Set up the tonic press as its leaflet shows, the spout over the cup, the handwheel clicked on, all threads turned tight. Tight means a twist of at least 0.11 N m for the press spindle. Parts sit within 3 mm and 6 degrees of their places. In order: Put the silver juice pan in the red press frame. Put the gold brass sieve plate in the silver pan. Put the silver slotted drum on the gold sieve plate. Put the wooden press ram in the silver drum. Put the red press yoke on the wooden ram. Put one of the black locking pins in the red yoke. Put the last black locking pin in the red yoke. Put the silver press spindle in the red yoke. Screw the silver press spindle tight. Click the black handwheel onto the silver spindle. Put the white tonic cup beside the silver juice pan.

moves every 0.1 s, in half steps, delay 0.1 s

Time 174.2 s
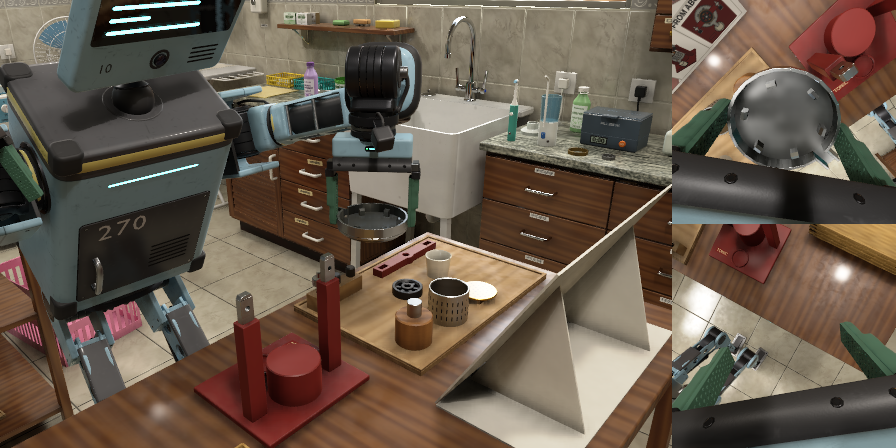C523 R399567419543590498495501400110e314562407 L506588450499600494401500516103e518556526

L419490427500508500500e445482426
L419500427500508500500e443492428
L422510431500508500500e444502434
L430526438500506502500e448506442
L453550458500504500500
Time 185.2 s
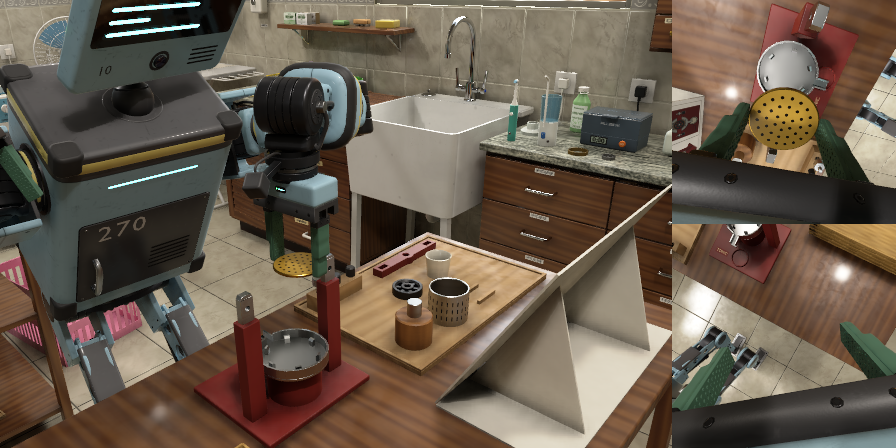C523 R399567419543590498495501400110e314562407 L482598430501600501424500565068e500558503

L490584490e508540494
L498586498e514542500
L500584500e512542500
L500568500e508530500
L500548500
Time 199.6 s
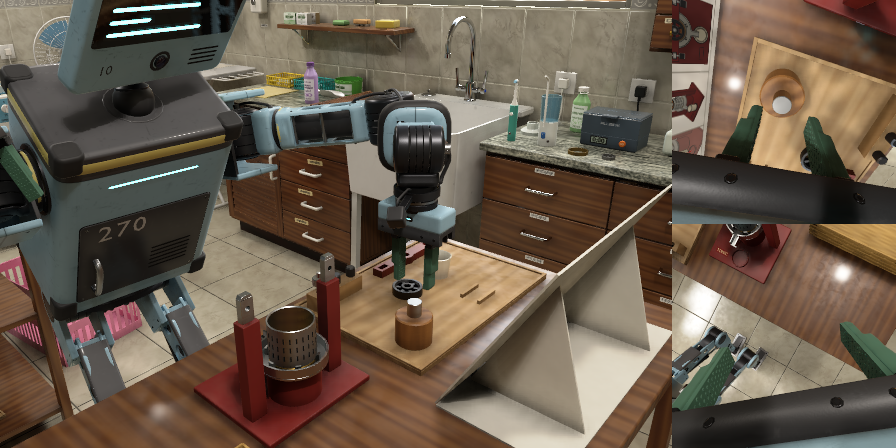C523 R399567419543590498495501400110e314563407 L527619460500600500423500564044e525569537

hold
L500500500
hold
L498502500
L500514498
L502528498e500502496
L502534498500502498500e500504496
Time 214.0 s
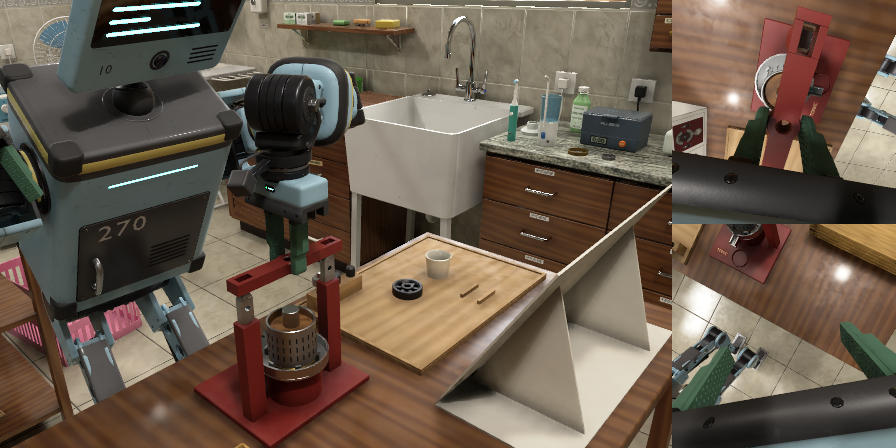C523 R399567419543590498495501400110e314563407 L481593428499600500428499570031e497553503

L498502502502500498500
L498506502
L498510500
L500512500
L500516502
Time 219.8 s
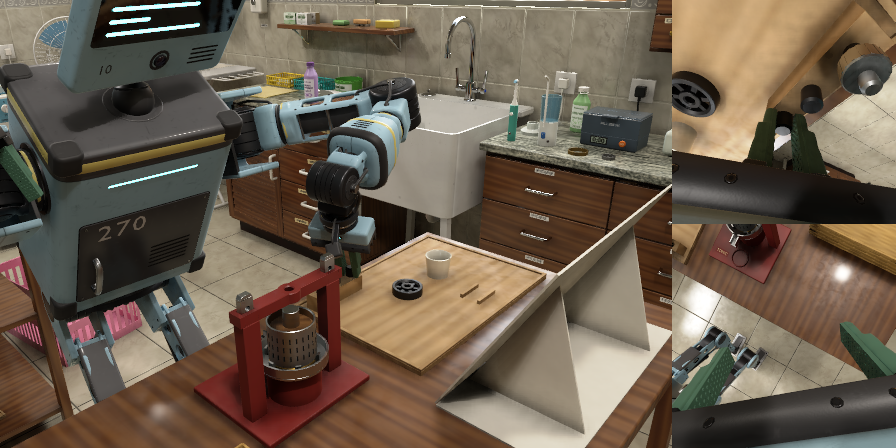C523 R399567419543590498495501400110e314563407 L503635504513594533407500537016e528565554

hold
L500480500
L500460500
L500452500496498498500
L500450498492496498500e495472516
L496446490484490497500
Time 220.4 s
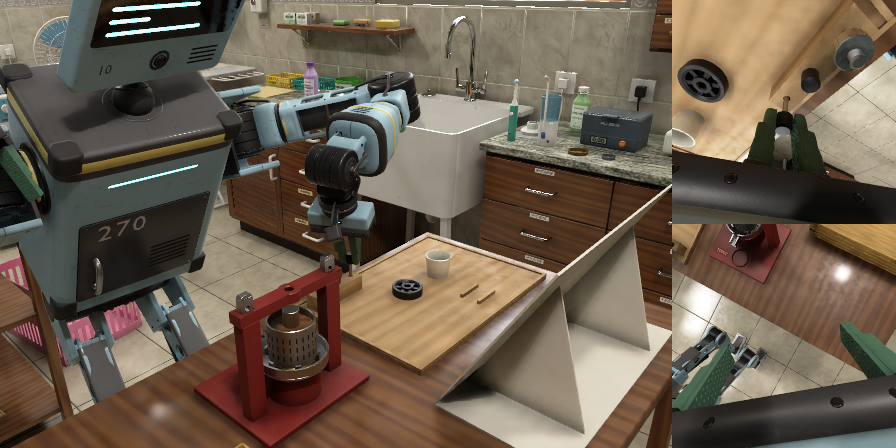C523 R399567419543590498495501400110e314563407 L503625504514595530407502536016e528560557

L491446482474484495500
L483454473470482495500
L477464463468482493500
L470472455468482493500
L466478449468482493500
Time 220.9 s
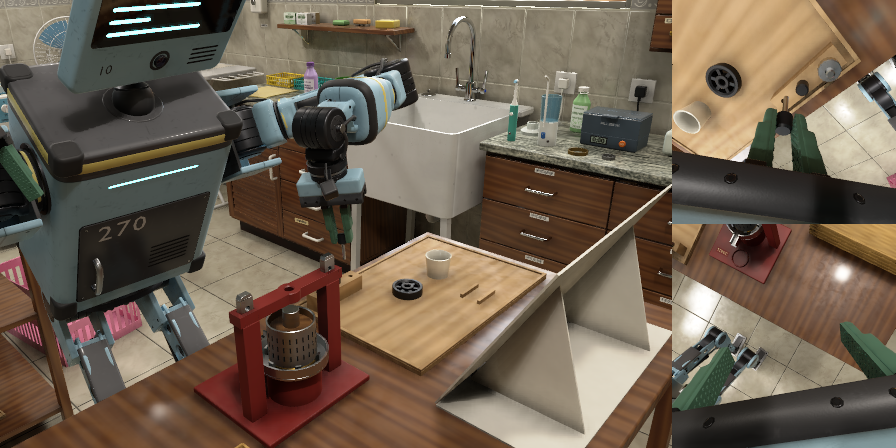C523 R399567419543590498495501400110e314563407 L498614495517598505403516518016e526555560

L464484447468482495500e491478478
L464486445466484495500e489480472
L462488443468484493500
L460490441468482493500
L460492441468482493500
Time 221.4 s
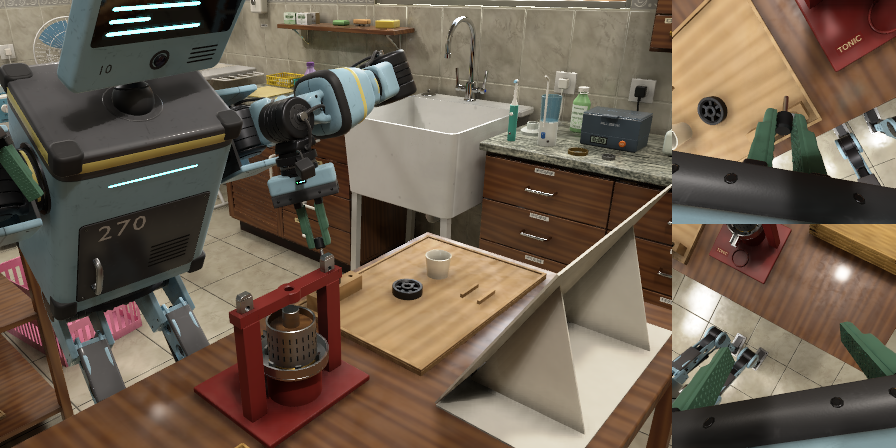C523 R399567419543590498495501400110e314562407 L487610480525594478403524495016e524550550

L460490441466482493500
L460490441466482493500e478484443
L460490441468482495500e472482439
L460490443468482495500
L460488443468482493500
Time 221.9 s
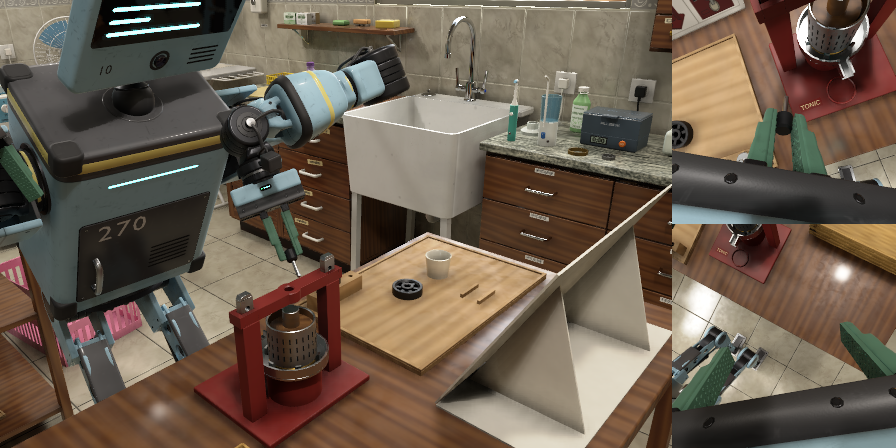C523 R399567419543590498495501400110e314563407 L477607464536582456408525470016e517546534

L460488443468482493500
L460488443468482493500
L460488443468482493500
L460488445466482493500e439496428
L460490445466482493500e438498432
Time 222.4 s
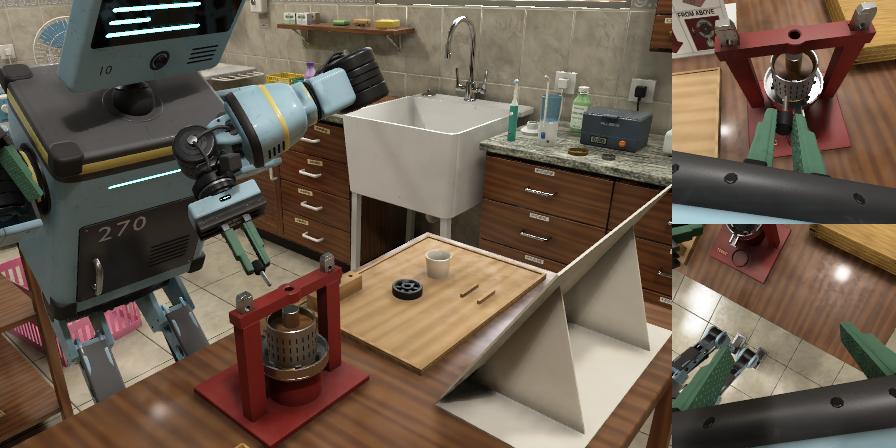C523 R399567419543590498495501400110e314563407 L466604448550563441416518448016e504545513

L460488445468482493500e436504434
L464488447470484493500e436510440
L468488447472484493500e438512448
L476490447474484495500e444514456
L484490449476488495500e453512466
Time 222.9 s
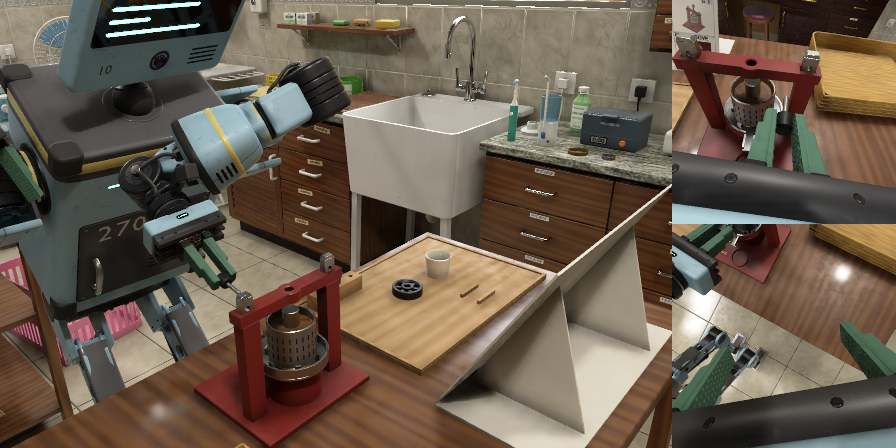C523 R399567419543590498495501400110e314563407 L457601433564541435427506432016e487548497

L500494454482492497500e473508481
L515498463490496498500
L513498480
hold
hold
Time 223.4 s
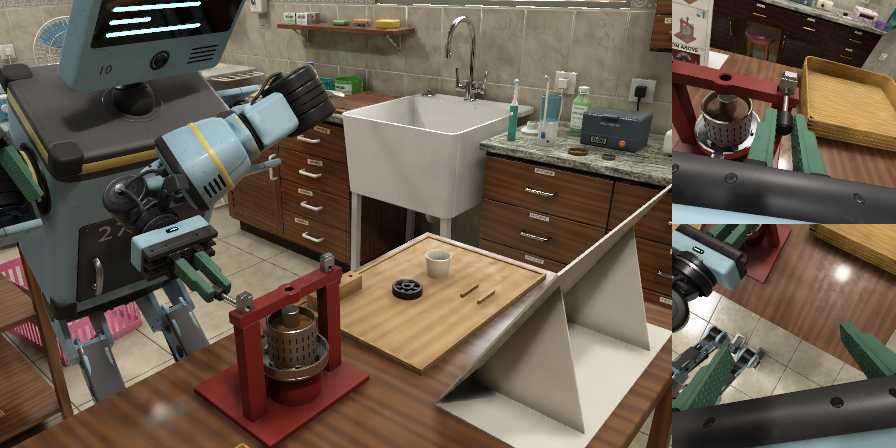C523 R399567419543590498495501400110e314563407 L458600425567534434430501429016e483550495

hold
L504500498500498500500
L506500496
L508500494
L510500492
L510500490
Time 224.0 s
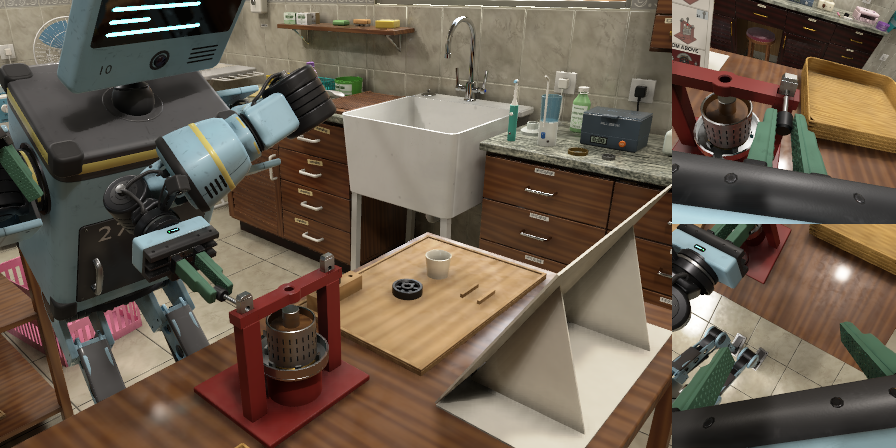C523 R399567419543590498495501400110e314563407 L459600423568534435430501428016e484550495

L510500490
L512500488
L516498485
L516498485
L514500488
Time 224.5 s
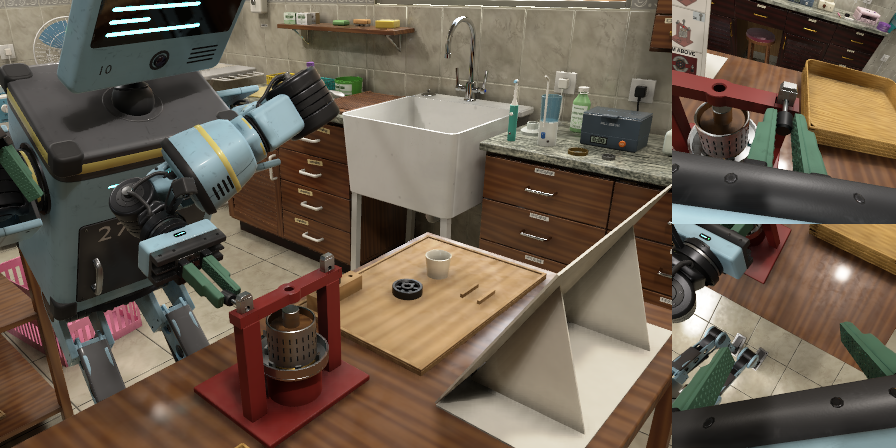C523 R399567419543590498495501400110e314563407 L462600420568534435430501428016e485551495

L510500492
hold
hold
hold
L500500500500498500514
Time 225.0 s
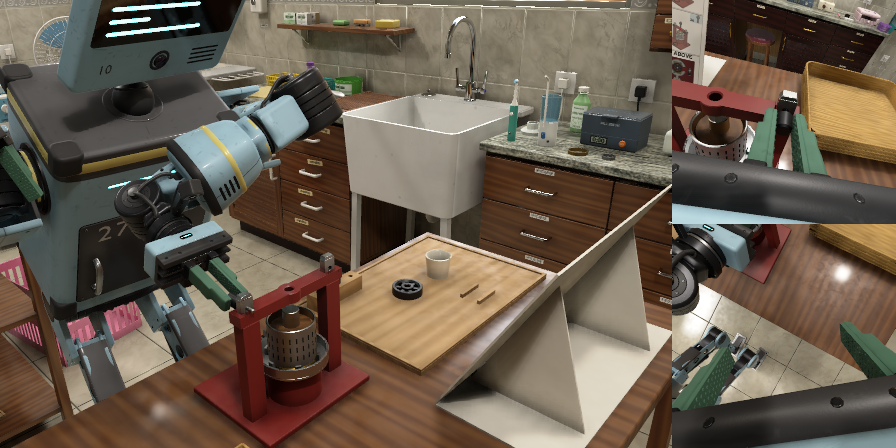C523 R399567419543590498495501400110e314563407 L464600419567534435430501428016e486551495

hold
hold
hold
L490500508e494492500
L477502525502502500500e492490500
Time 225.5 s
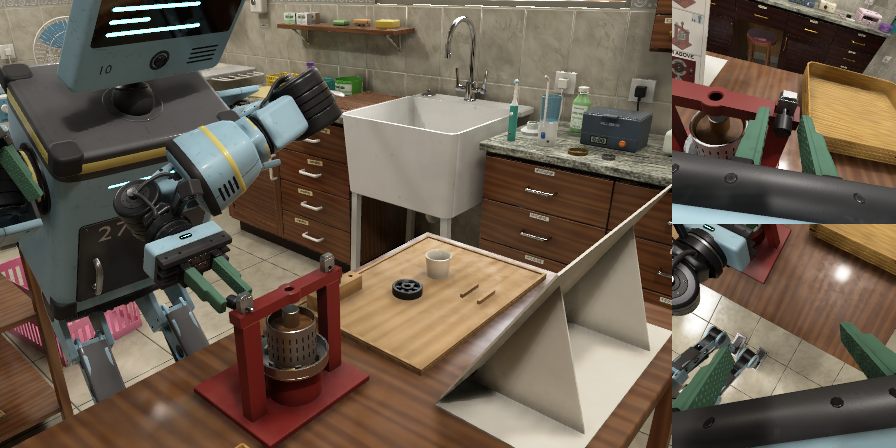C523 R399567419543590498495501400110e314563407 L464600419568535435431501428030e485551495

L477504541508506502500e504488508
L492508554520512503500
L510512558528516505500
L522514555530516507500
L526514551532516507500
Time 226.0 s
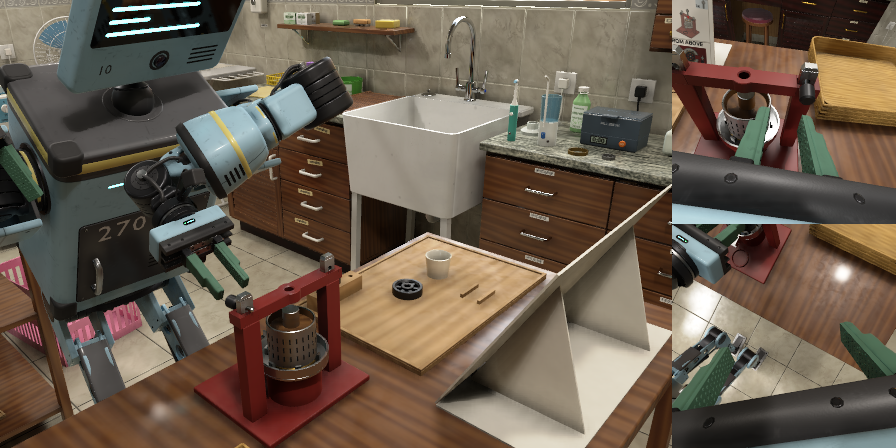C523 R399567419543590498495501400110e314563407 L463603433559549436423511437030e494547503

L526514549532518507500e554486554
L526512549532518509500e550488556
L528512549532518507500e548492556
L530514549532518507500
L528514549532516507500
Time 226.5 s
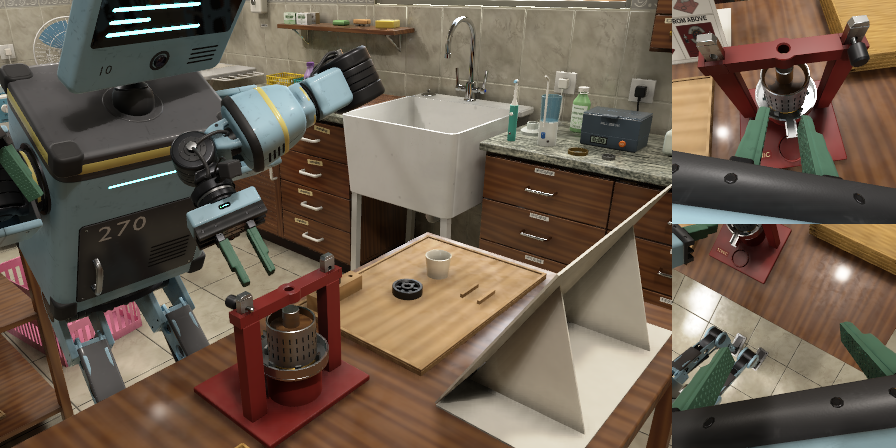C523 R399567419543590498495501400110e314563407 L470606447545571446413522457030e508545518

L528512551530516507500
L528512551530518507500
L528512551532518507500
L528512551532516507500e524500547
L528512553532516507500
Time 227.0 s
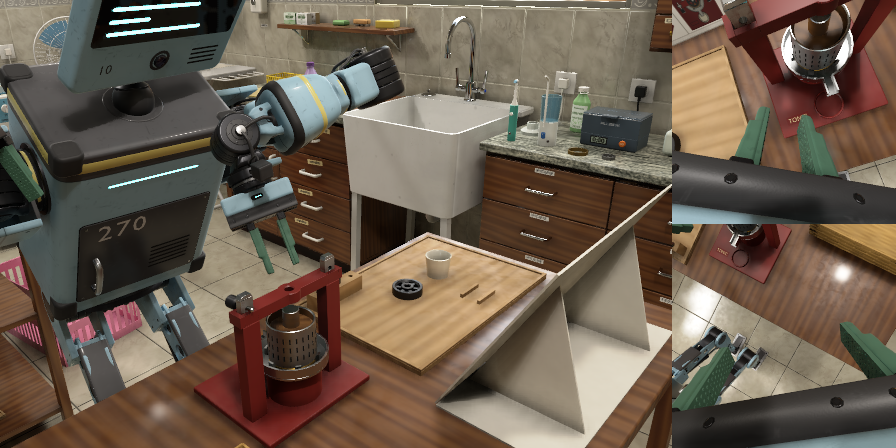C523 R399567419543590498495501400110e314563407 L478610461532587463406525479030e517547533

L528510553532518507500
L528510553532518507500
L528510553532516507500
L530510553530516507500
L530510553530518507500e511508532
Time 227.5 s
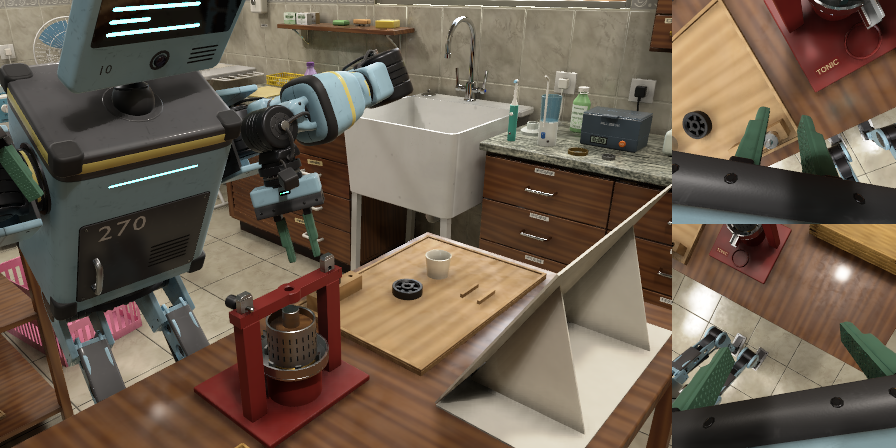C523 R399567419543590498495501400110e314563407 L485612476521597487402521502030e522550544

L528510553532518505500
L528512553532518505500
L528516549532516507500
L526522547532516507500
L521530543532518505500
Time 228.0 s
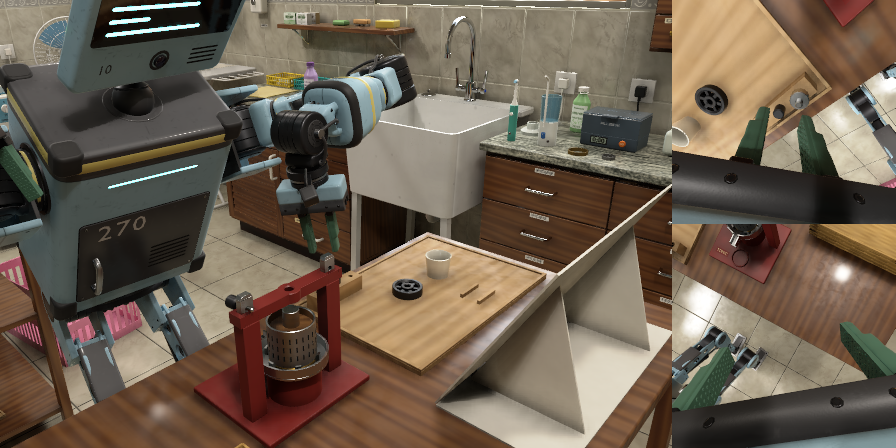C523 R399567419543590498495501400110e314563407 L493616490514598513403511524030e525554549

L519536537530518505500
L513540528526514505500e502514486
L507538516518510503500
L502528506512506502500
hold
